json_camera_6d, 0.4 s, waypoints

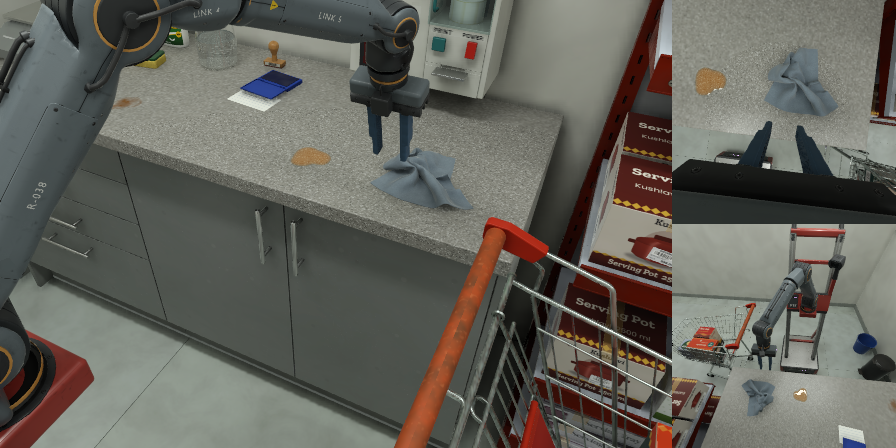R 105 -142 1057, 10 60 79, 90 29 -34, 44. Camera 1630, 1 -76 -65
{"arm": {"position": [0.105, -0.142, 1.057], "rotation": [0.431, -0.744, 0.510, 0.897, 0.289, -0.336], "gripper": 0.044}}

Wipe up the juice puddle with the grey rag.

{"arm": {"position": [0.125, -0.128, 1.176], "rotation": [0.429, -0.757, 0.492, 0.896, 0.289, -0.336], "gripper": 0.044}}
